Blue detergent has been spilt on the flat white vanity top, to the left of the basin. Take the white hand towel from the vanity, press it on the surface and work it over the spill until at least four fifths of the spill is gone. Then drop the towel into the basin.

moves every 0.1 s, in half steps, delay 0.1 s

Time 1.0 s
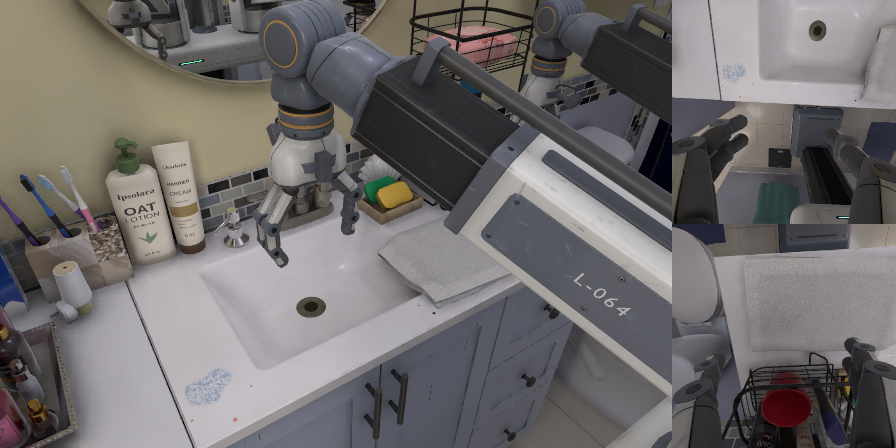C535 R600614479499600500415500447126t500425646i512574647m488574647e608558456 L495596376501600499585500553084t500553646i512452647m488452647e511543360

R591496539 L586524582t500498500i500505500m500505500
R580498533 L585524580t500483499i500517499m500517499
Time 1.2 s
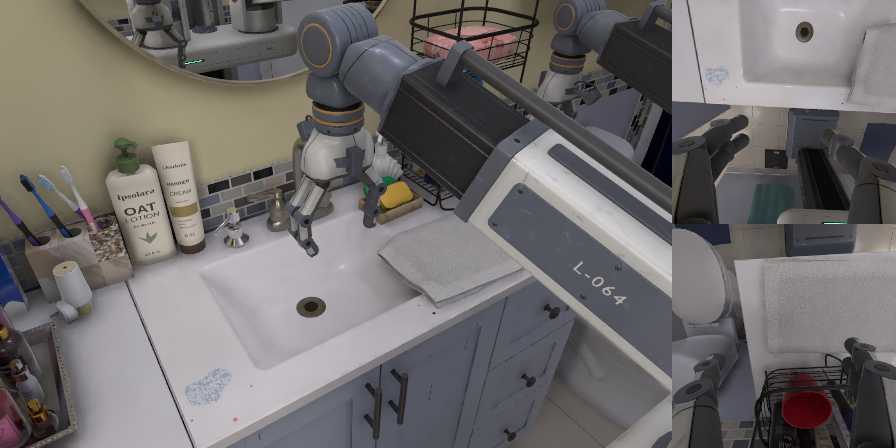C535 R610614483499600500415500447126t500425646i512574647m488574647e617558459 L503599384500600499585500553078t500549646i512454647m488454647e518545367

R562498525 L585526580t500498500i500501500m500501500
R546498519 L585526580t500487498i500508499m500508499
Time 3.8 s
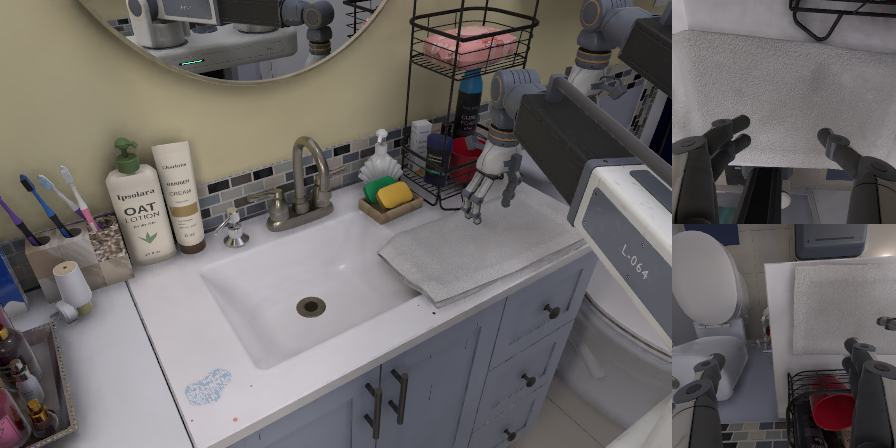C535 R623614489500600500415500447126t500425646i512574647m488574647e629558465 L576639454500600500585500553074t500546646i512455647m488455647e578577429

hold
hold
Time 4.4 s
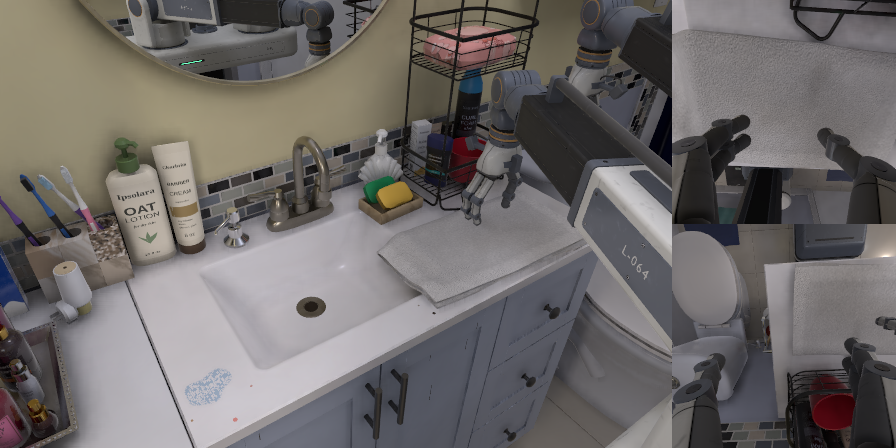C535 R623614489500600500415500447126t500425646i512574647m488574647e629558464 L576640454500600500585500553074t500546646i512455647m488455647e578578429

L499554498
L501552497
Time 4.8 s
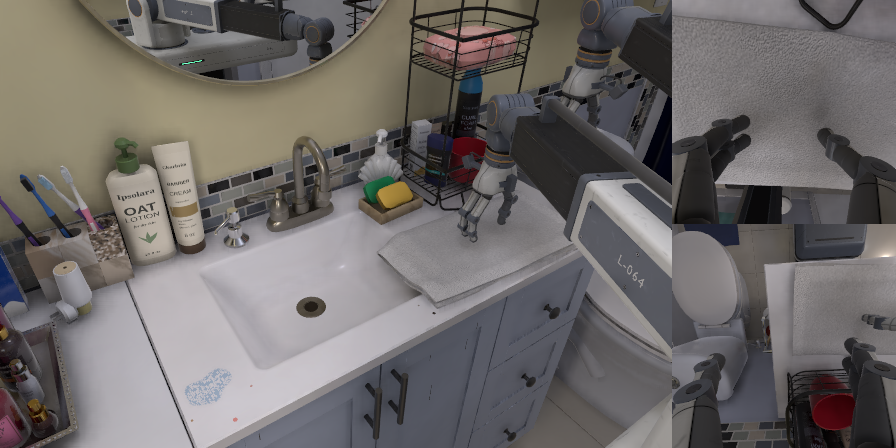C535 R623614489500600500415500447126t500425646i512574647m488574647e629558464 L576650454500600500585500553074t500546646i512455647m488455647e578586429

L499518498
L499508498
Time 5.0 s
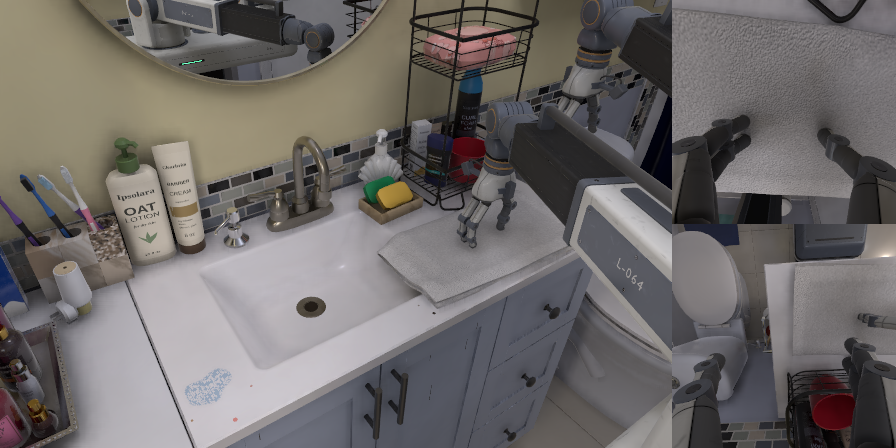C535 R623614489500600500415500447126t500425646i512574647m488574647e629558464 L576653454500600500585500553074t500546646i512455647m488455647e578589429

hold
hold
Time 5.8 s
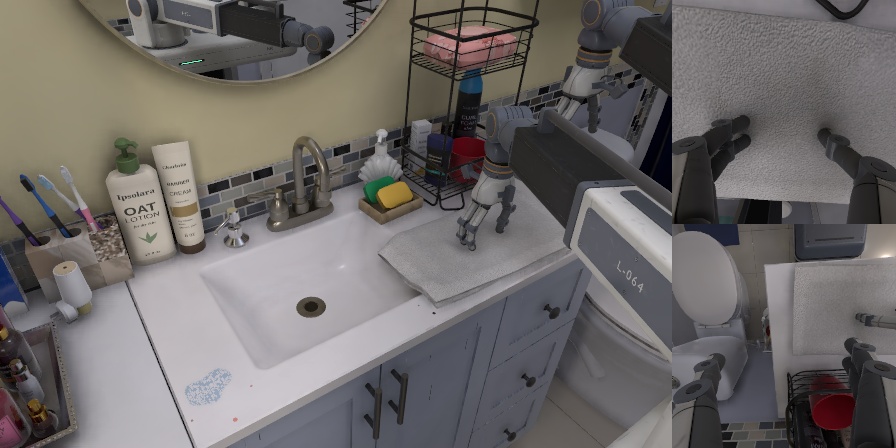C535 R623614488500600500415500447126t500425646i512574647m488574647e629558464 L576655454499600500585501553074t500546646i512455646m488455646e578591429

Lt500500499
hold
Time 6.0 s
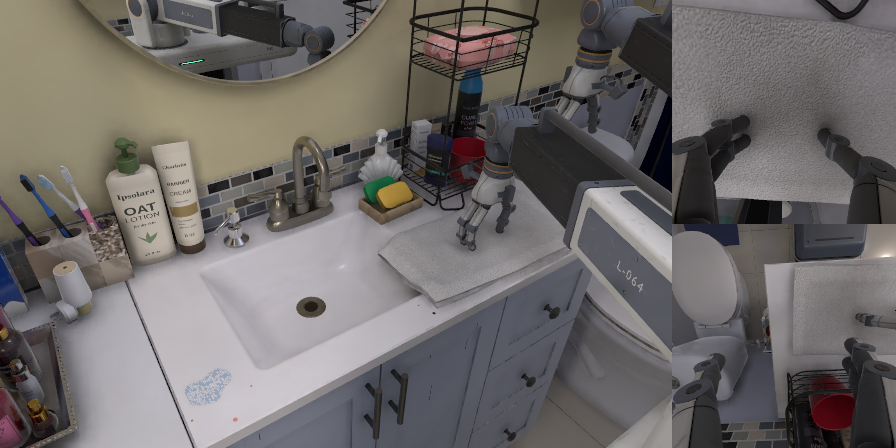C535 R623614488500600500415500447126t500425646i512574647m488574647e629558464 L576655454499600500585501553074t500546646i512455646m488455646e578591429

Lt500495500i500505500m500505500
hold
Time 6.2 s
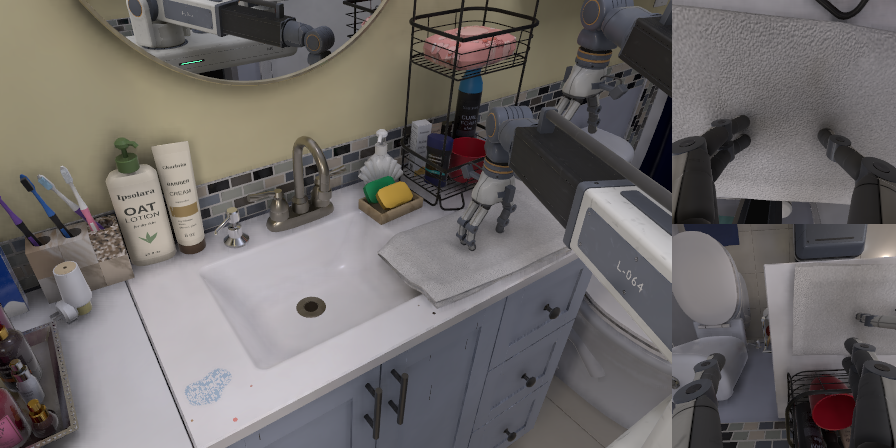C535 R623614488500600500415500447126t500425646i512574647m488574647e629558464 L576655454499600500585501553074t500546645i512455646m488455646e578591429

Lt500494500i500505500m500506500
Lt500495500i500505500
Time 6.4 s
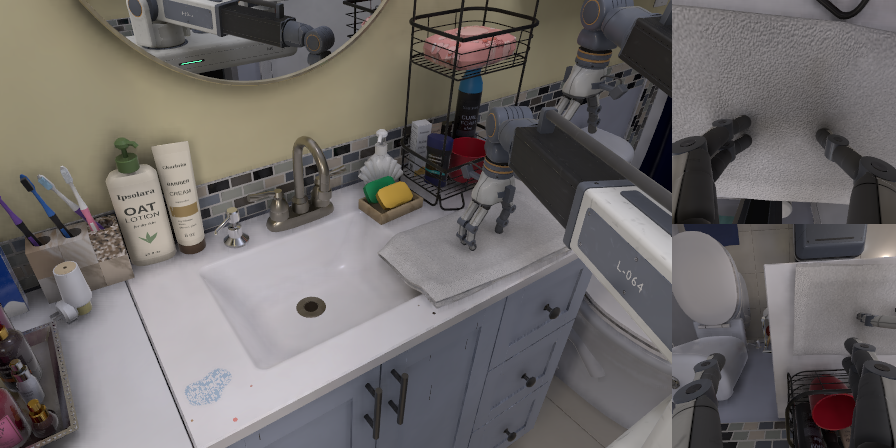C535 R623614488500600500415500447126t500425646i512574647m488574647e629558464 L576655454499600500585501553069t500543645i512457646m488457646e578591429

L500506500t500495500i500505500m500506500
Lt500495501i500505501m500505501
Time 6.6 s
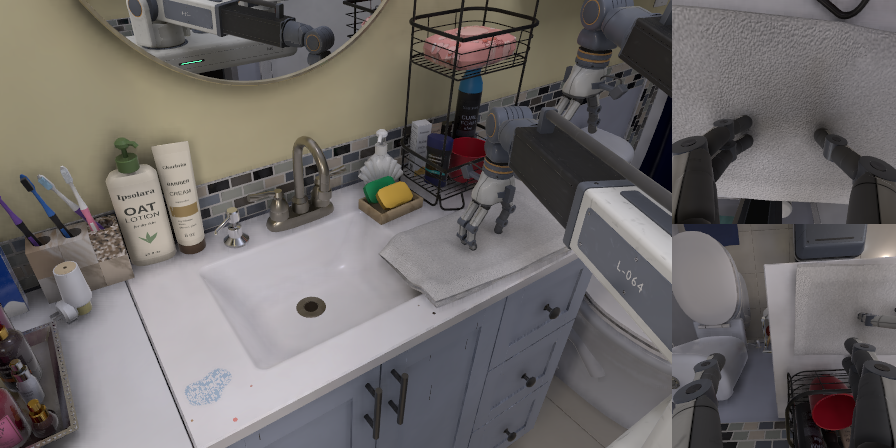C535 R623614488500600500415500447126t500425646i512574647m488574647e629558464 L576655454499600500585501553066t500542645i512458646m488458646e578591429

Lt500495501i500505501m500505501
Li500505501m500505501
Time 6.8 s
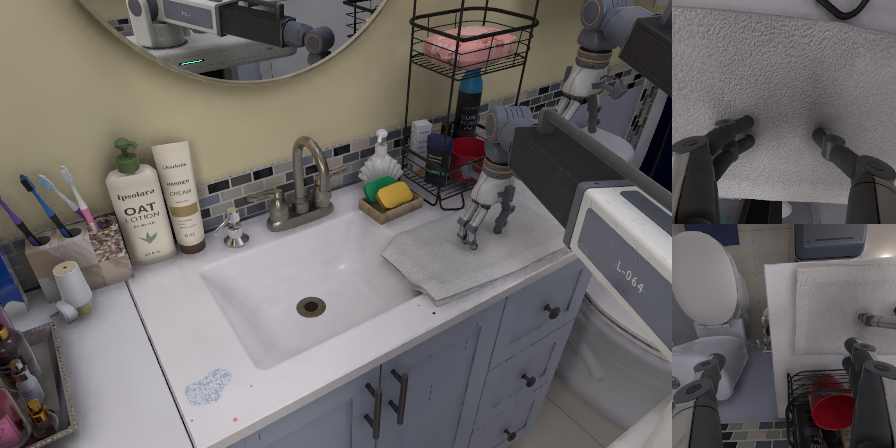C535 R623614488500600500415500447126t500425646i512574647m488574647e629558464 L576655454499600500585501553063t500540645i512460646m488460646e578591429

Lt500495500i500505500
Lt500495500i500505500m500505500
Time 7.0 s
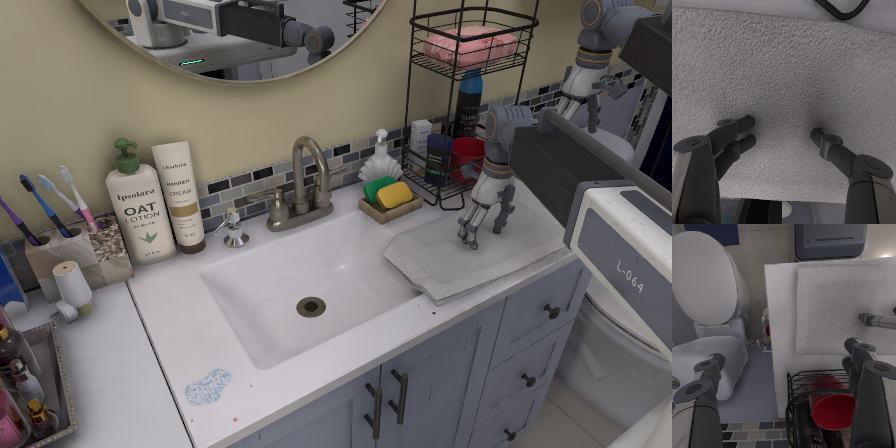C535 R623614488500600500415500447126t500425646i512574647m488574647e629558464 L576655454499600500585501553060t500538646i512461647m488462647e578591429

Lt500495500i500505500m500505500
Lt500495500i500505500m500505500
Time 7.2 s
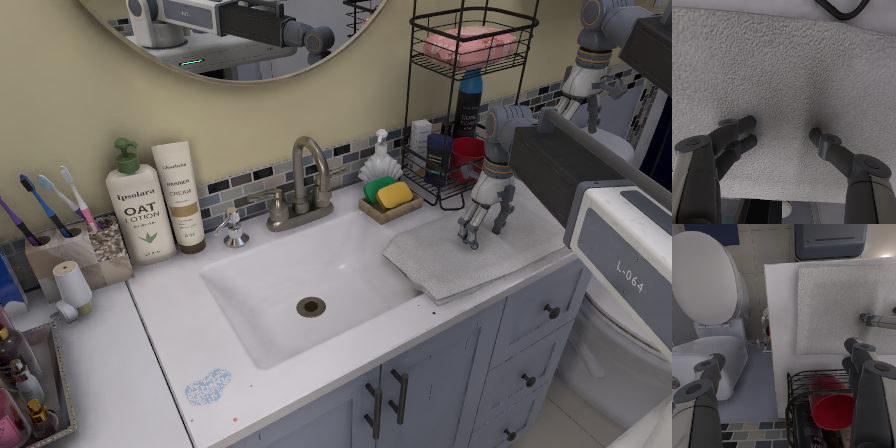C535 R623614488500600500415500447126t500425646i512574647m488574647e629558464 L576655454499600500585501553056t500536646i512463646m488463646e578591429

Lt500494499i500505500m500505500
Li500505500m500505500
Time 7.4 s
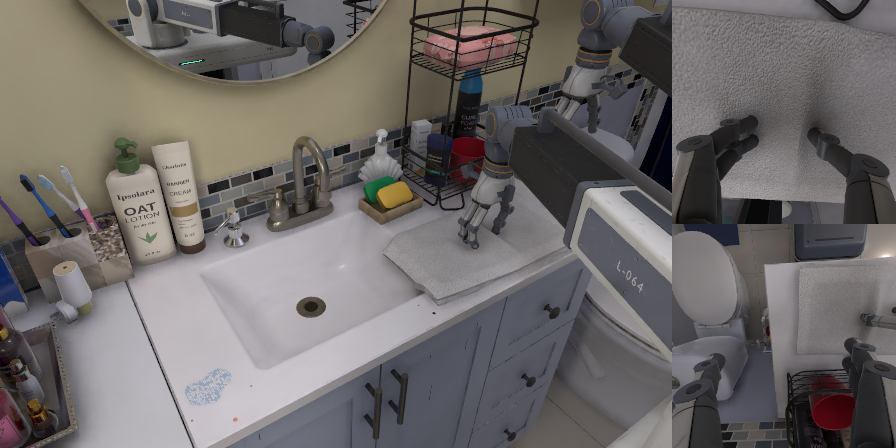C535 R623614488500600500415500447126t500425646i512574647m488574647e629558464 L576655454499600500585501553053t500534646i512464646m488465646e578591429

Lt500494500i500505500m500505500
Li500501500m500505500
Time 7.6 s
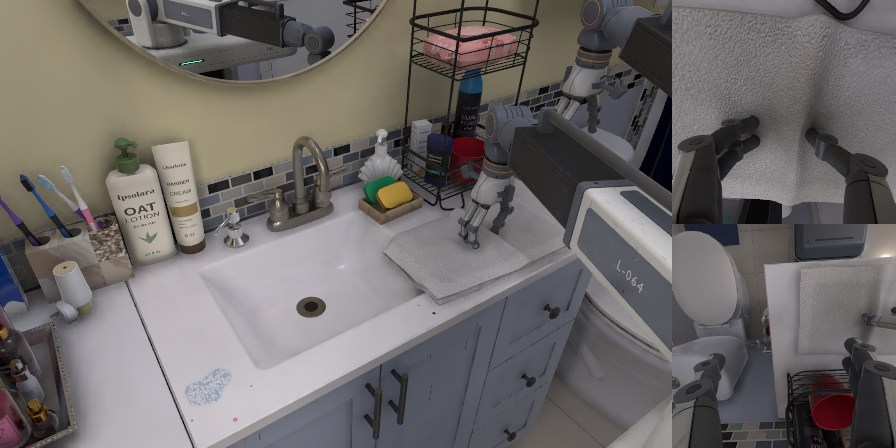C535 R623614488500600500415500447126t500425646i512574647m488574647e629558464 L576655454499600500585501553048t500531645i512466646m488467646e578591429

Lt500495500i500499500m500499500
Lt500495500
Lt500495500
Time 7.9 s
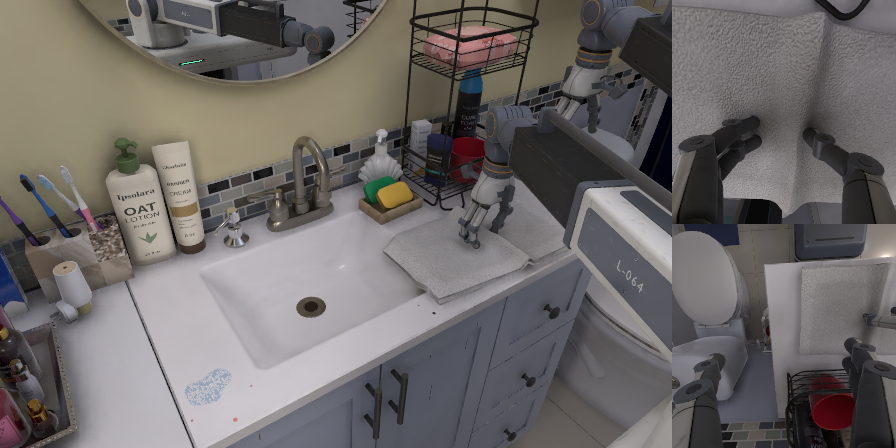C535 R623614488500600500415500447126t500425646i512574647m488574647e629558464 L576655454499600500585501553045t500528646i512466646m488467646e578591429

Lt500495500
Lt500495500
Lt500495500
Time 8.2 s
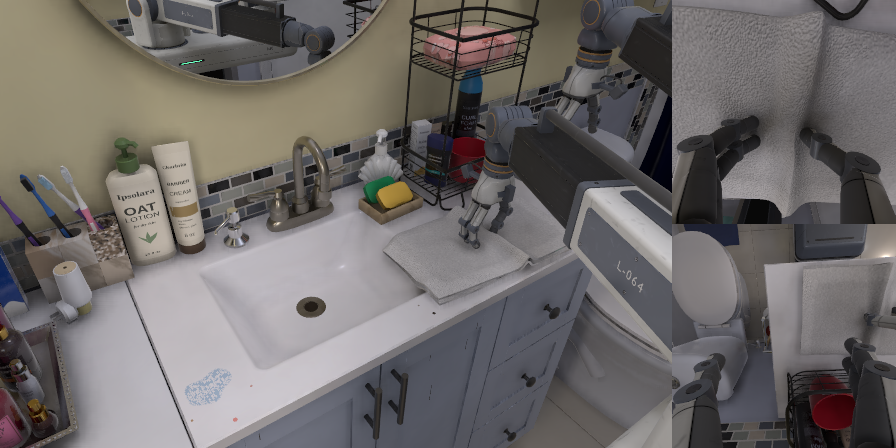C535 R623614488500600500415500447126t500425646i512574647m488574647e629558464 L576655454499600500585500553043t500526646i512465646m488466646e578591429

Lt500495500
Lt500495500
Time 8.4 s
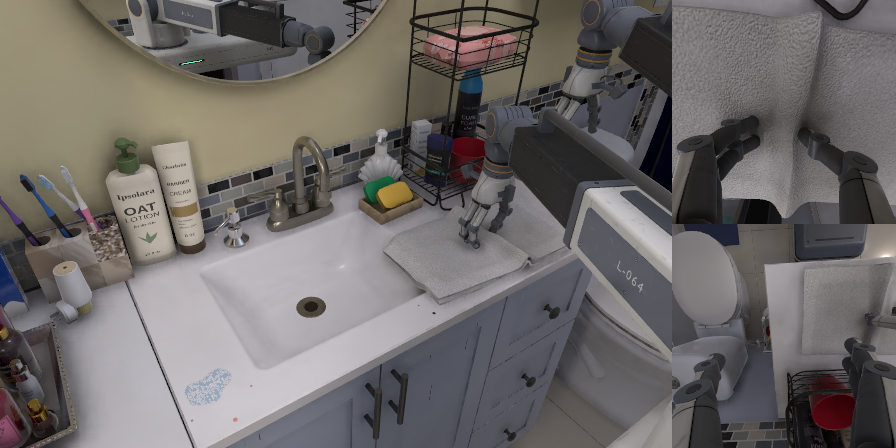C535 R623614488500600500415500447126t500425646i512574647m488574647e629558464 L576655454499600500585500553040t500523646i512465646m488466646e578591429

Lt500495500
Lt500495500
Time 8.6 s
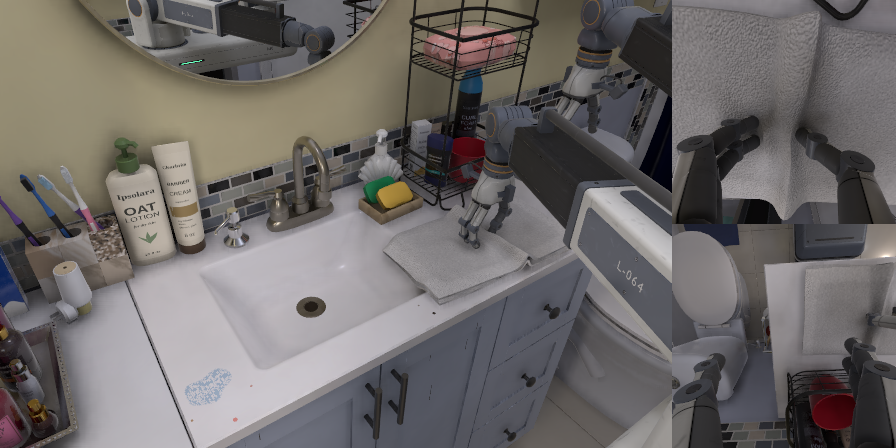C535 R623614488500600500415500447126t500425646i512574647m488574647e629558464 L576655454499600500585500553038t500521646i512465646m488466646e578591429

Lt500495500
Lt500495500
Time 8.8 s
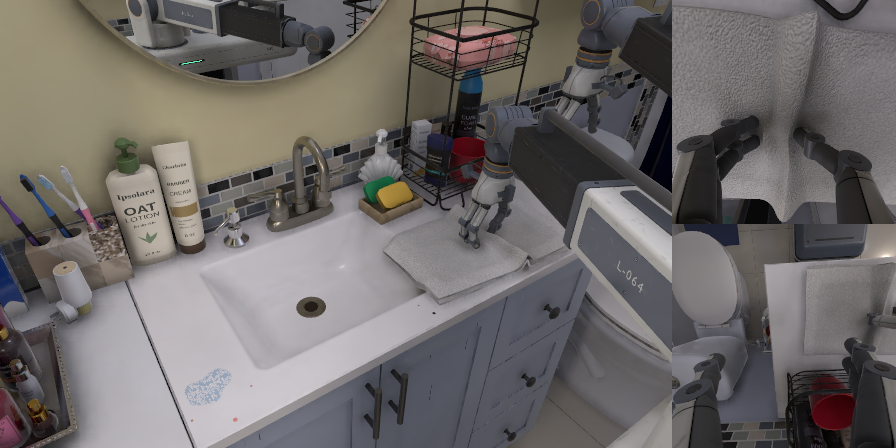C535 R623614488500600500415500447126t500425646i512574647m488574647e629558464 L576655454499600500585500553035t500518645i512465646m488466646e578591429

Lt500495500
Lt500495500
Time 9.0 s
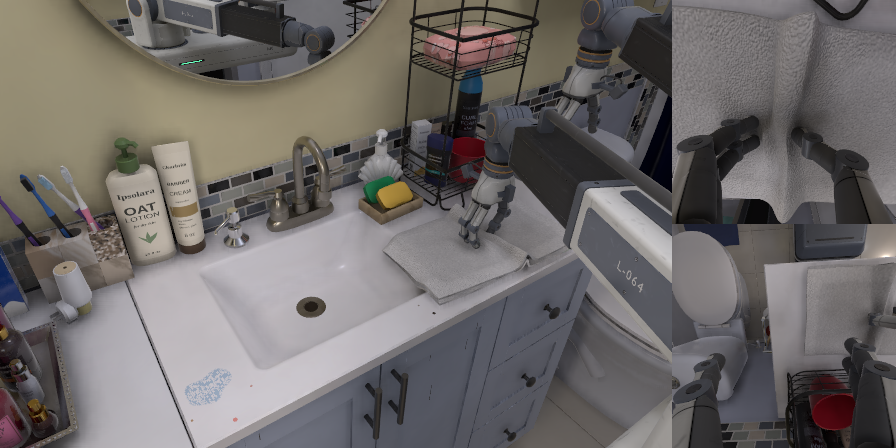C535 R623614488500600500415500447126t500425646i512574647m488574647e629558464 L576655454499600500585500553033t500515646i512465646m488466646e578591429

Lt500495500
Lt500492497i500506500m500506500
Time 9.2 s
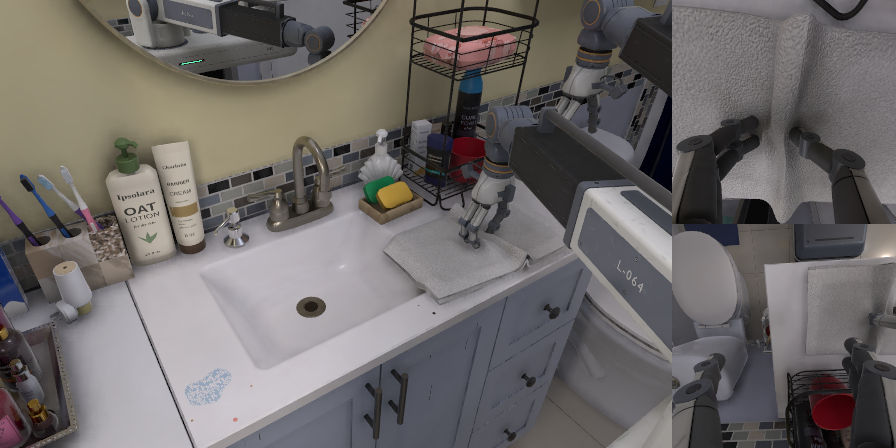C535 R623614488500600500415500447126t500425646i512574647m488574647e629558464 L576655454500600500585500553031t500513646i512465646m488466646e578591429

Lt500478488i500519497m500519497
Lt500467477i500531491m500531491
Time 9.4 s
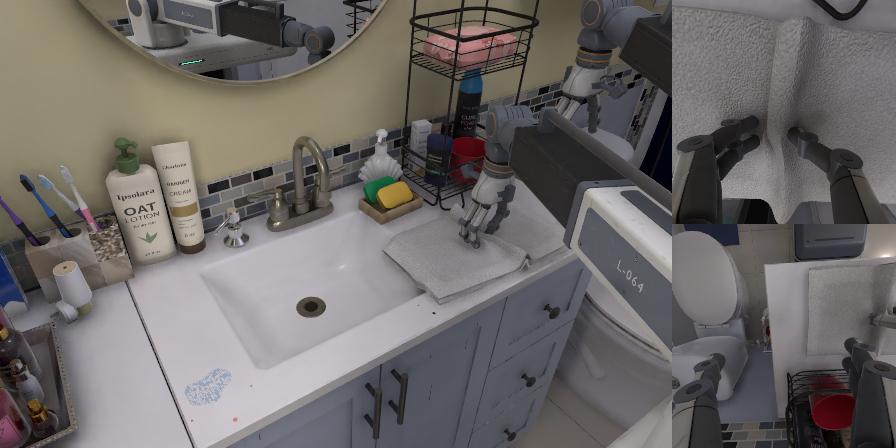C535 R623614488500600500415500447126t500425646i512574647m488574647e629558464 L576655454499600500585501553020t500507643i512469646m488470646e578591429

Lt500468476i500532489m500532489
Lt500474481i500527490m500528490
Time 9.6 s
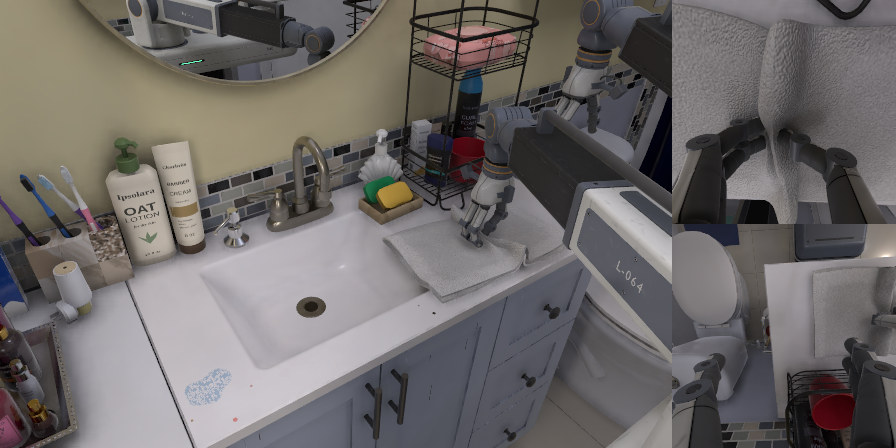C535 R623614488500600500415500447126t500425646i512574647m488574647e629558464 L576655454499600500585501553008t500500639i512476644m488476644e578591429

hold
hold
Lt500474481
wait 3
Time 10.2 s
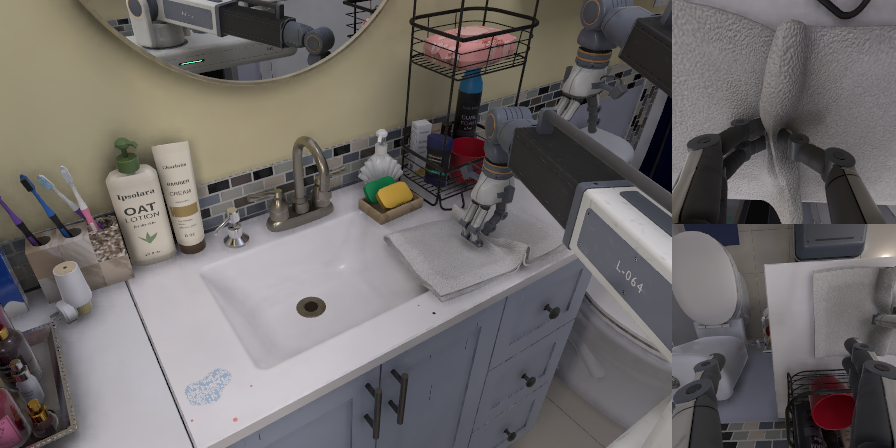C535 R623614488500600500415500447126t500425646i512574647m488574647e629558464 L576655454499600500585501553006t500499640i512476644m488476645e578591429

hold
L501492497
L501476497
L498452496i500527490
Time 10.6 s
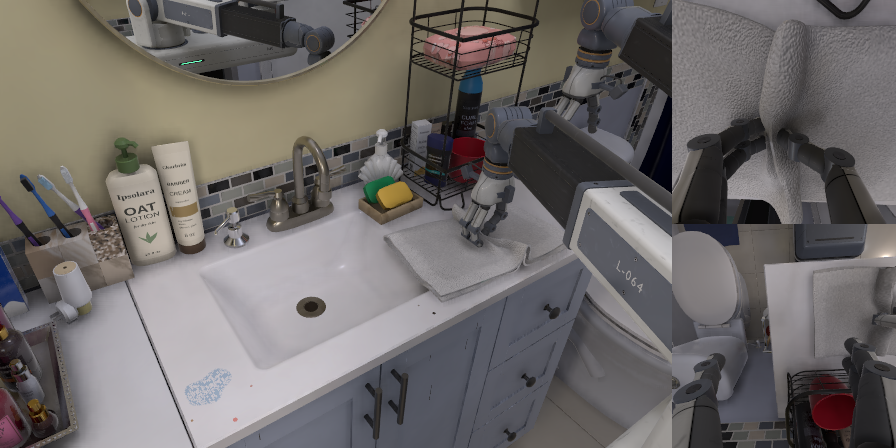C535 R623614489500600500415500447126t500425646i512574647m488574647e629558464 L576655454499600500585501553006t500499640i512476644m488476645e578591429

L497430495t500474480m500528489
L495406496
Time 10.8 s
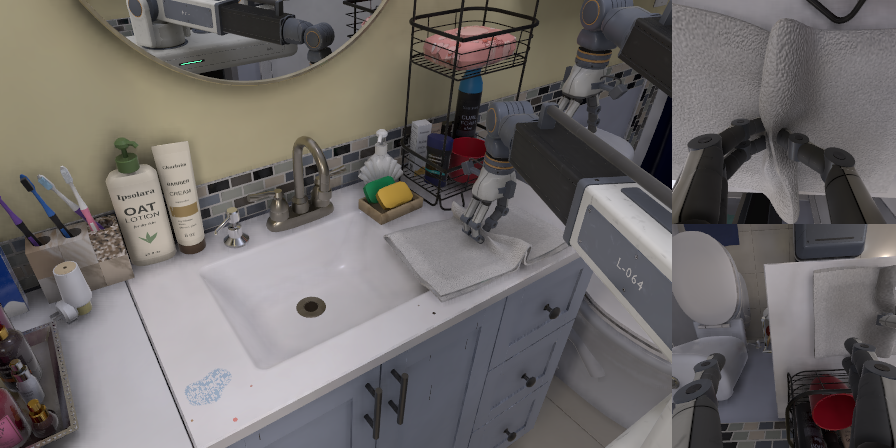C535 R623614489500600500415500447126t500425646i512574647m488574647e629558464 L576651454500600500585500553006t500499640i512476645m488476645e578588429

L495390494t500473480
L487382488
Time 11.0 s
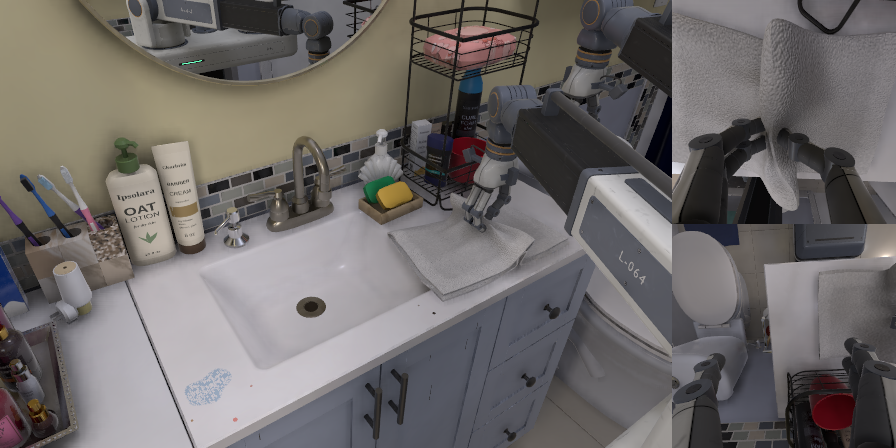C535 R623614489500600500415500447126t500425646i512574647m488574647e629558464 L576643454500600500585500553006t500500640i512477645m488476645e578581429

L480384483
L467390474i500527489
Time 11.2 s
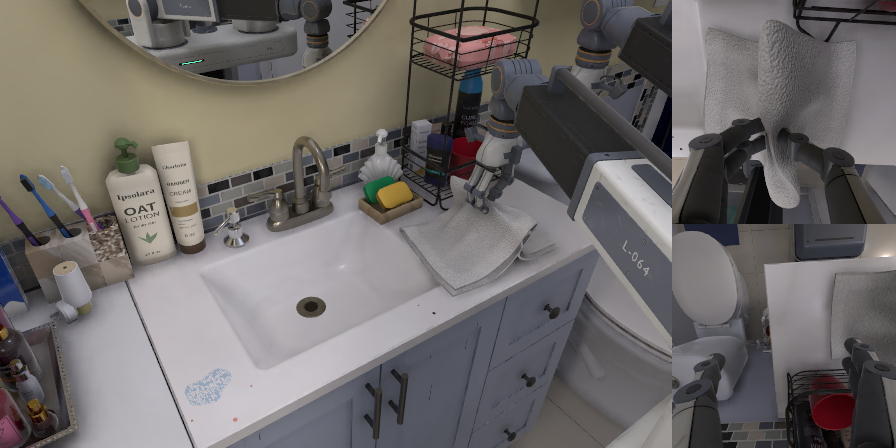C535 R623614489500600500415500447126t500425646i512574647m488574647e629558464 L575631453500600500585500553006t500499641i512476645m488476645e577571428

L456396466t500473479
L442410456
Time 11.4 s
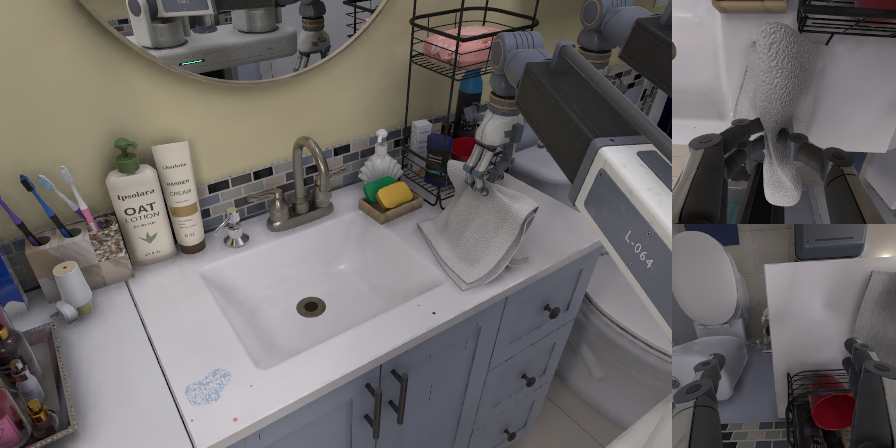C535 R623614489500600500415500447126t500425646i512574647m488574647e629558464 L572620451500600500585500553006t500499641i512476645m488476645e574562426

L433422447
L420440440
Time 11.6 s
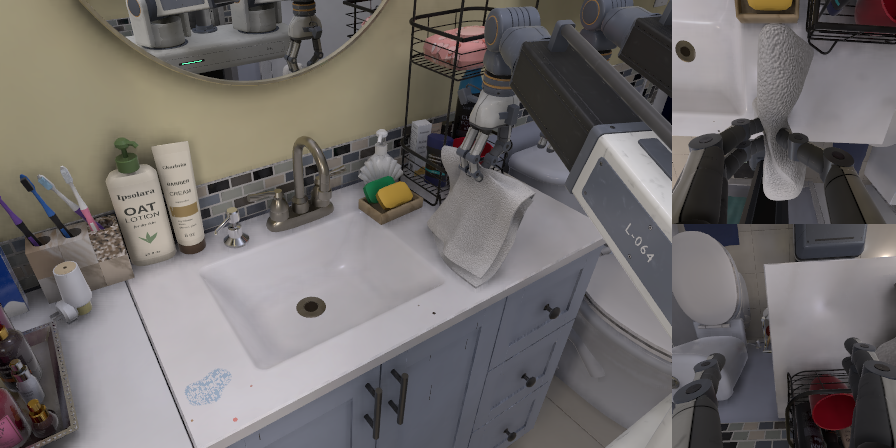C535 R623614489500600500415500447126t500425646i512574647m488574647e629558464 L566611447500600500585500553006t500499641i512476645m488476645e570554423

L414454436
L410468434
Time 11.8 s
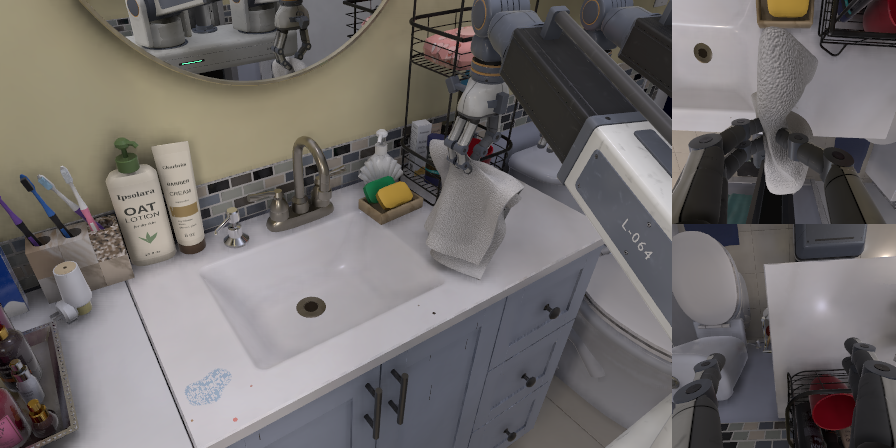C535 R623614489500600500415500447126t500425646i512574647m488574647e629558464 L559605442500600500585500553006t500499641i512476645m488476645e563549418

L409478432
L407484433
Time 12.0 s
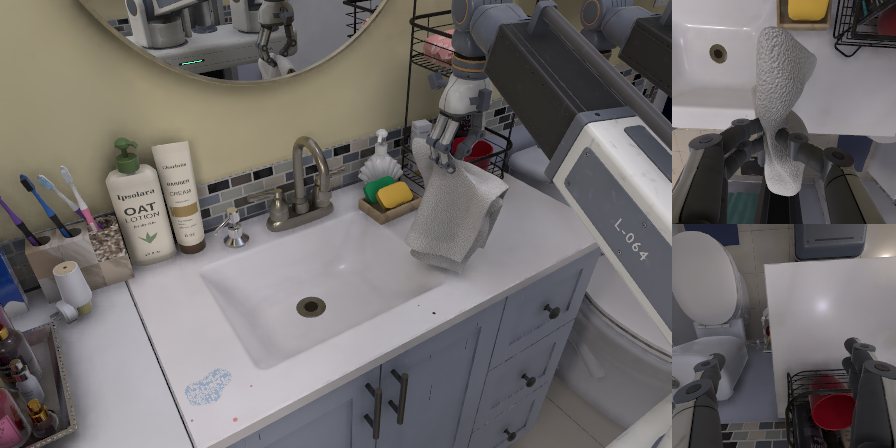C535 R623614489500600500415500447126t500425646i512574647m488574647e629558464 L550601436500600500585500553006t500499641i512476645m488476645e556547412

L411488435
L425490444
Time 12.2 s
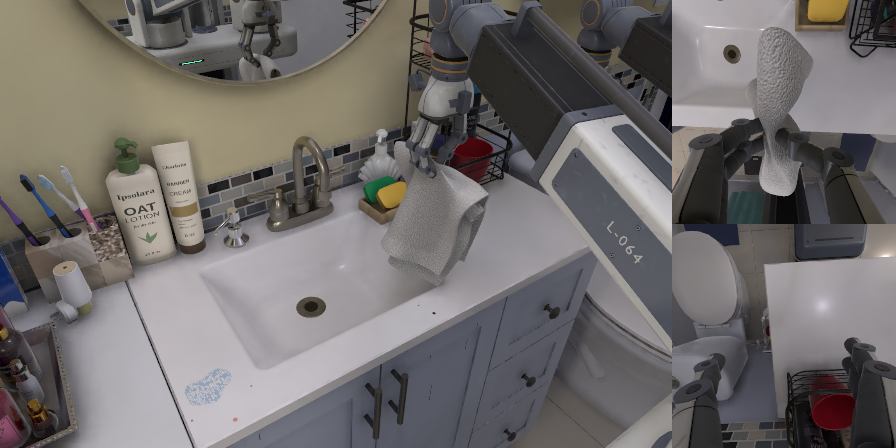C535 R623614489500600500415500447126t500425646i512574647m488574647e629558464 L540600429500600500585499553006t500499641i512476645m488476645e548545406

L442490456
L467492474
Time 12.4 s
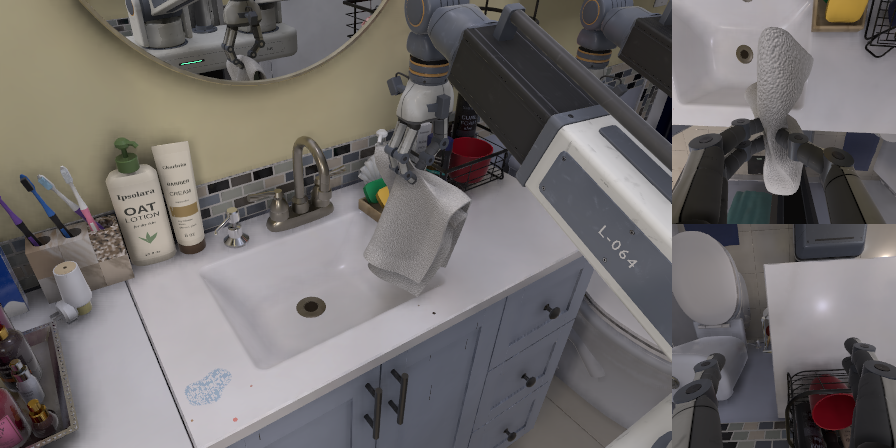C535 R623614489500600500415500447126t500425646i512574647m488574647e629558464 L532599423501600500585499553006t500499641i512476645m488476645e542545401

hold
hold
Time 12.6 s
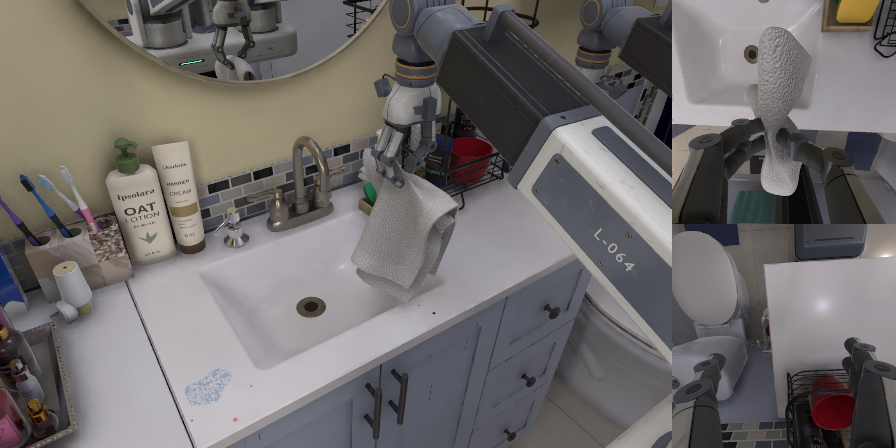C535 R623614489500600500415500447126t500425646i512574647m488574647e629558464 L528599420501600500585499553006t500499641i512476645m488476645e538544399

hold
hold
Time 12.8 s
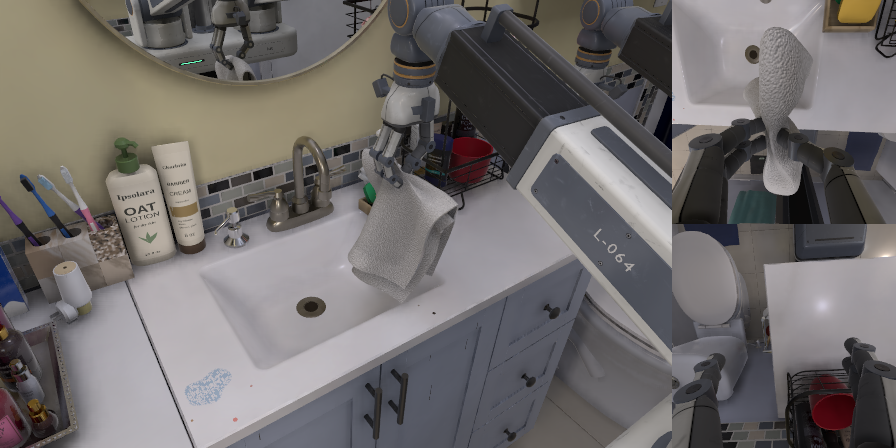C535 R623614489500600500415500447126t500425646i512574647m488574647e629558464 L528599420500600500585500553006t500499641i512476645m488476645e538544399

hold
L504498498
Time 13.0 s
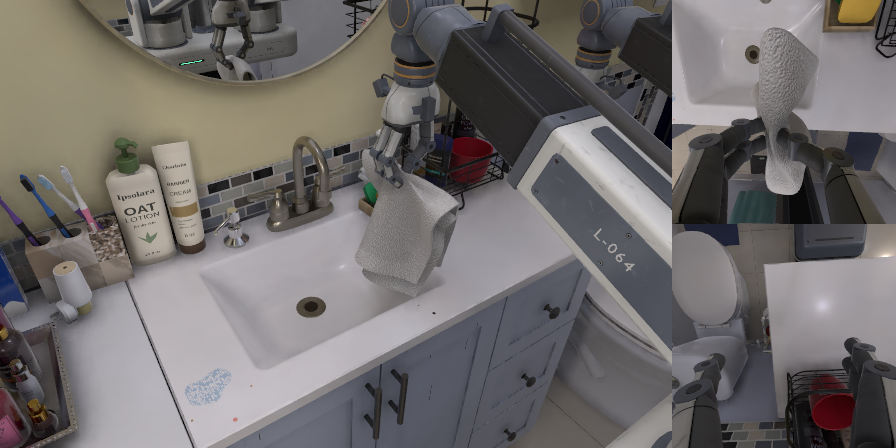C535 R623614489500600500415500447126t500425646i512574647m488574647e629558464 L528599420500600500585500553006t500499641i512476645m488476645e538544399

hold
hold
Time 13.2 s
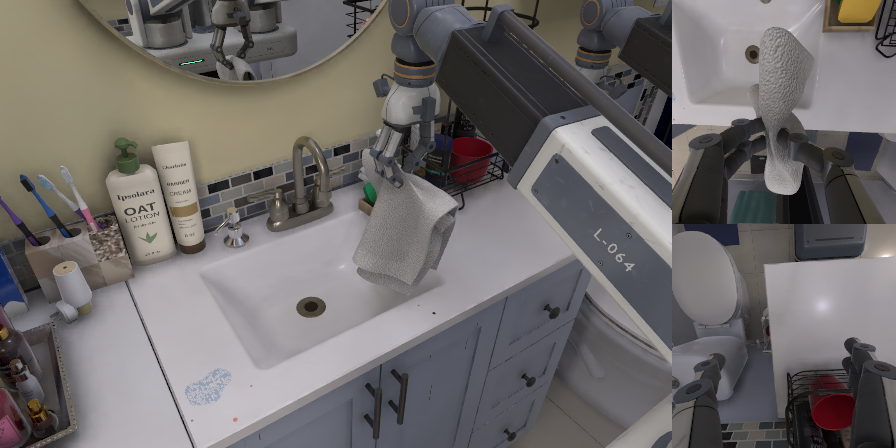C535 R623614489500600500415500447126t500425646i512574647m488574647e629558464 L528599420500600500585500553006t500499641i512476645m488476645e539545399

hold
L501498497
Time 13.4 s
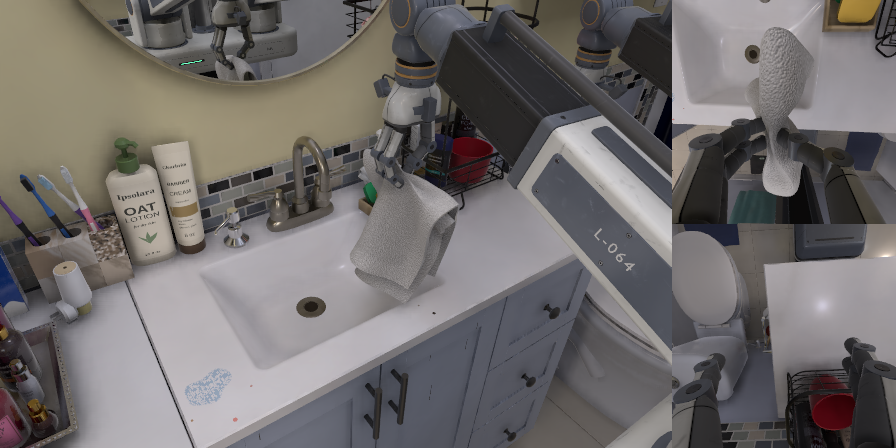C535 R623614489500600500415500447126t500425646i512574647m488574647e629558464 L528599420500600500585500553006t500499641i512476645m488476645e539545399

hold
hold
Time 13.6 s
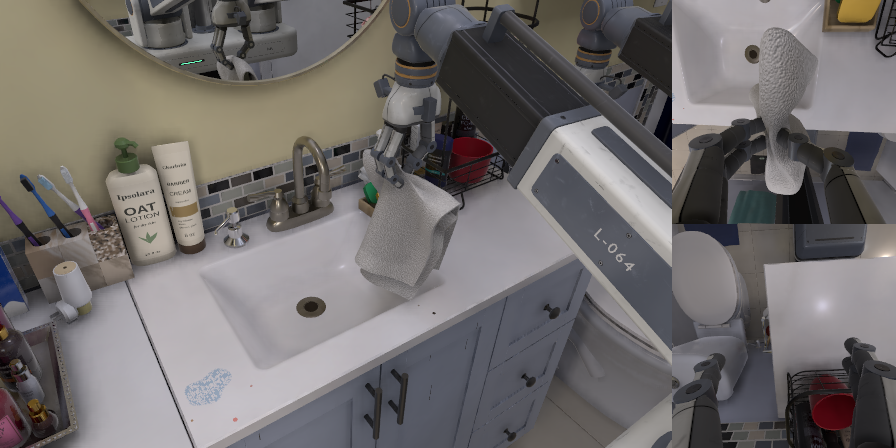C535 R623614489500600500415500447126t500425646i512574647m488574647e629558464 L528599420500600500585500553006t500499641i512476645m488476645e539545399

hold
hold
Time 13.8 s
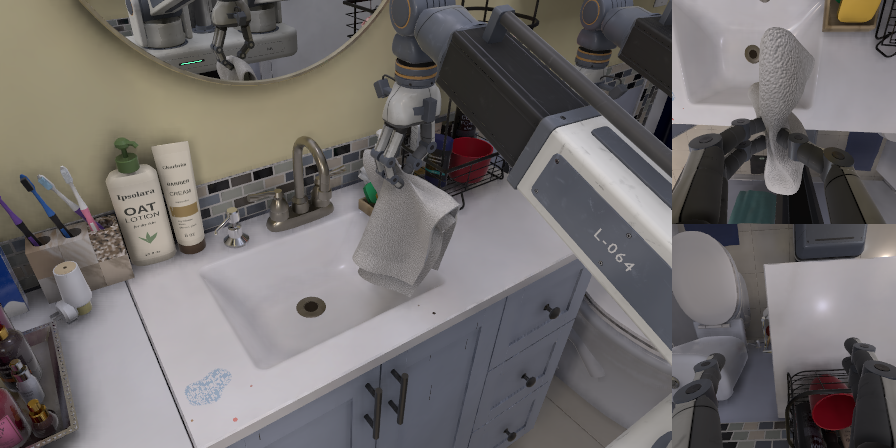C535 R623614489500600500415500447126t500425646i512574647m488574647e629558464 L528599420500600500585500553006t500499641i512476645m488476645e539545399

hold
hold
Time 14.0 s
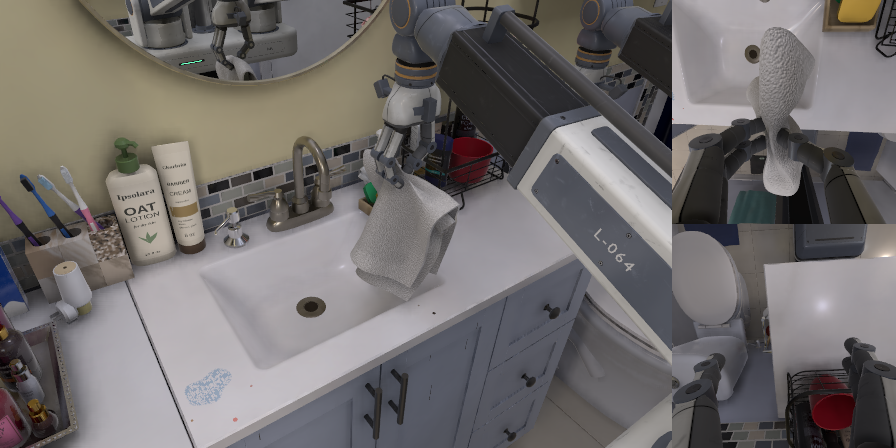C535 R623614489500600500415500447126t500425646i512574647m488574647e629558464 L528599420500600500585500553006t500499641i512476645m488476645e539545399

hold
hold
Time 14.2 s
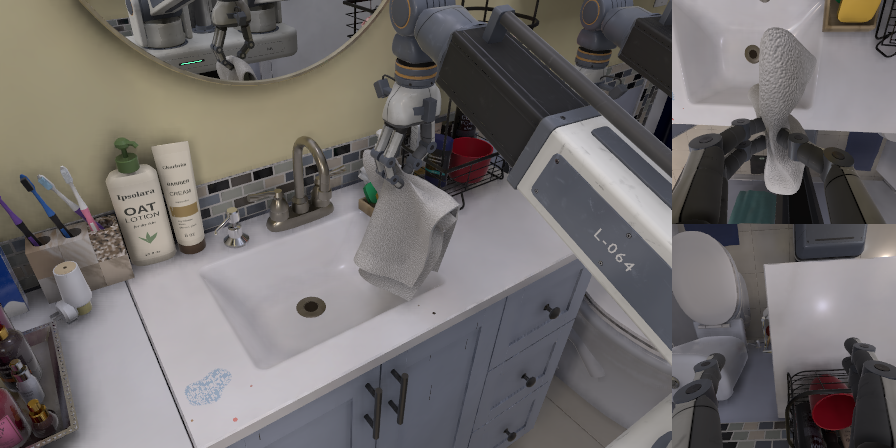C535 R623614489500600500415500447126t500425646i512574647m488574647e629558464 L528599420500600500585500553006t500499641i512476645m488476645e539545399

hold
hold
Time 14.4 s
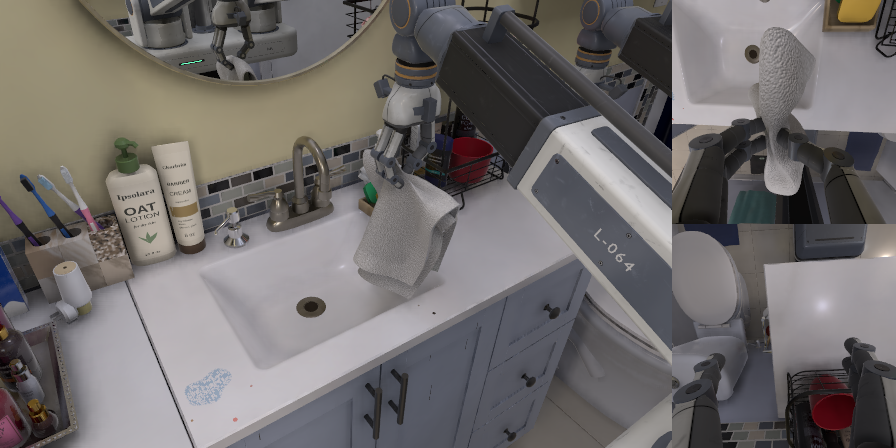C535 R623614489500600500415500447126t500425646i512574647m488574647e629558464 L528599420500600500585500553006t500499641i512476645m488476645e539545399

hold
hold
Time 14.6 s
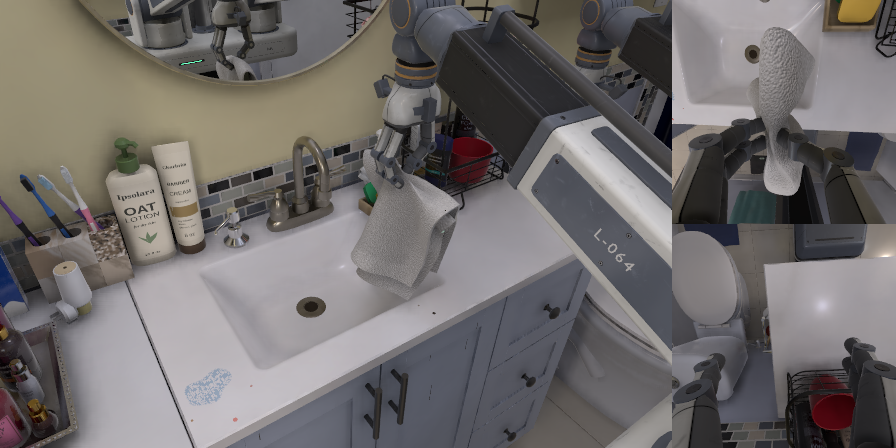C535 R623614489500600500415500447126t500425646i512574647m488574647e629558464 L528599420500600500585500553006t500499641i512476645m488476645e539545399

hold
hold
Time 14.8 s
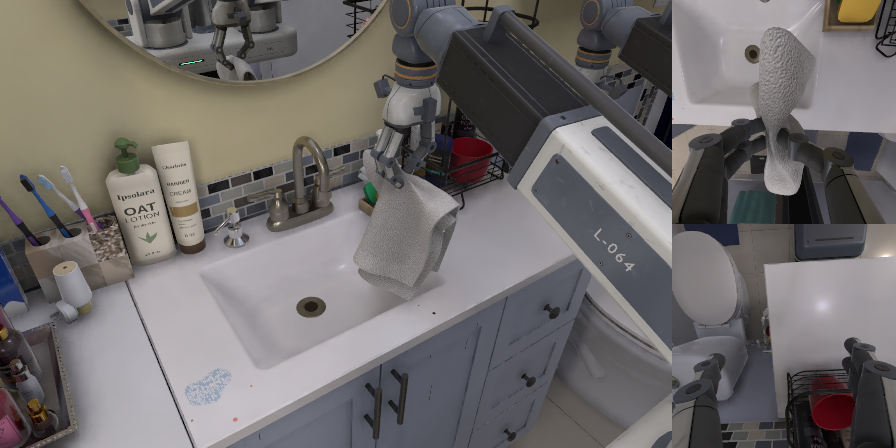C535 R623614489500600500415500447126t500425646i512574647m488574647e629558464 L528599420500600500585500553006t500499641i512476645m488476645e539545399

hold
hold
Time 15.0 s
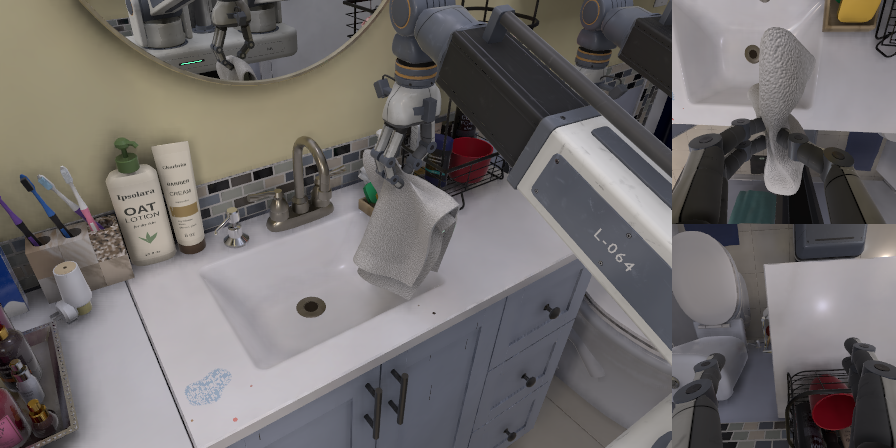C535 R623614489500600500415500447126t500425646i512574647m488574647e629558464 L528599420500600500585500553006t500499641i512476645m488476645e539545399

hold
hold
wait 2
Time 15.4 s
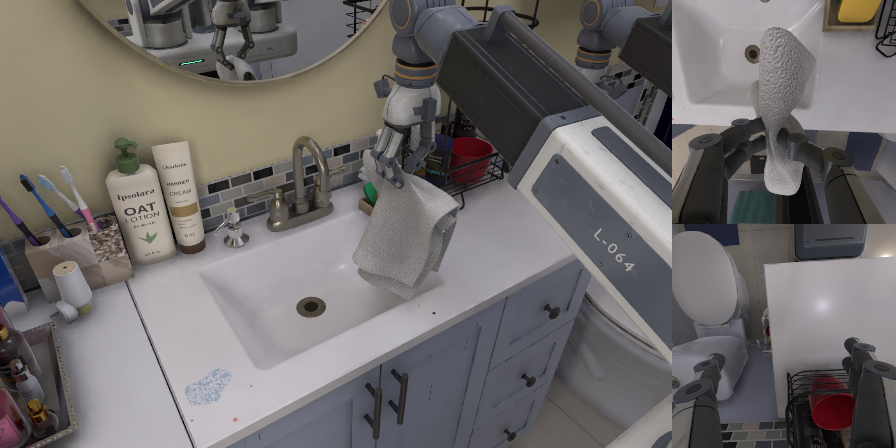C535 R623614489500600500415500447126t500425646i512574647m488574647e629558464 L528599420500600500585500553006t500499641i512476645m488476645e539545399

hold
L480498483
L457502468499500503500
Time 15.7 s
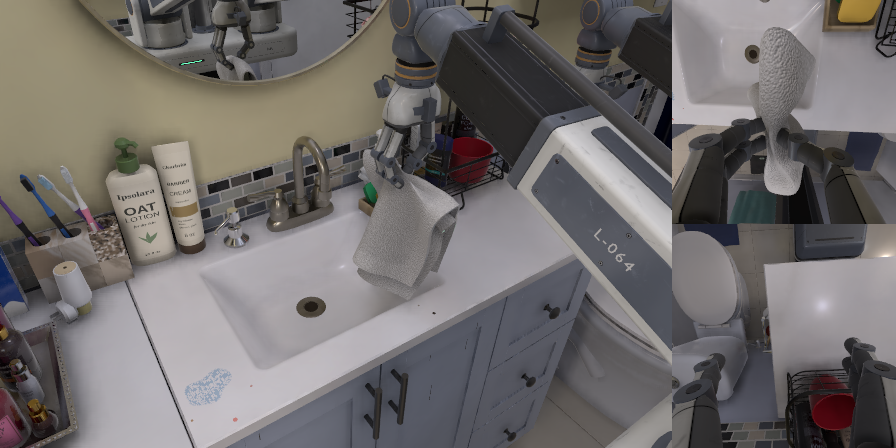C535 R623614489500600500415500447126t500425646i512574647m488574647e629558464 L528599420500600500585500553006t500499641i512476645m488476645e539545399

L431504452497498504500
L420506444496498506500
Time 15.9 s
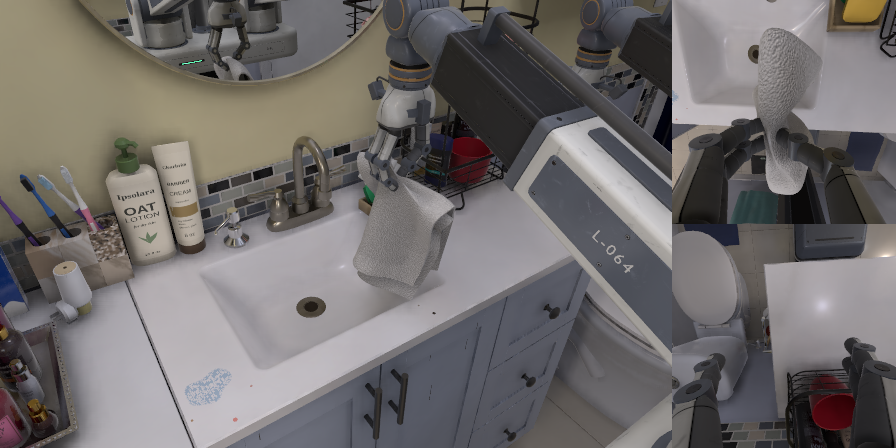C535 R623614489500600500415500447126t500425646i512574647m488574647e629558464 L524599418500600500585500553006t500499641i512476645m488476645e536545396

L409506436496500506500
L406506434496500506500
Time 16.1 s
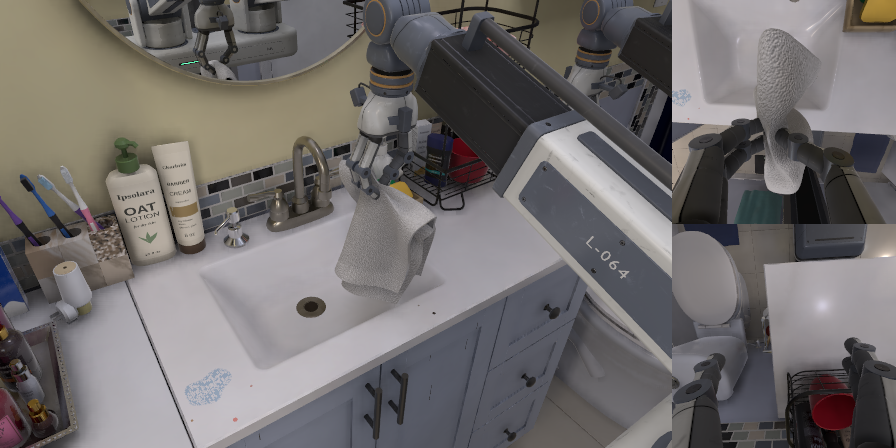C535 R623614489500600500415500447126t500425646i512574647m488574647e629558464 L516600413498600499584502554006t500499641i512476645m488476645e530546393

L403506433496500506500m500529489
L405508432496500506500
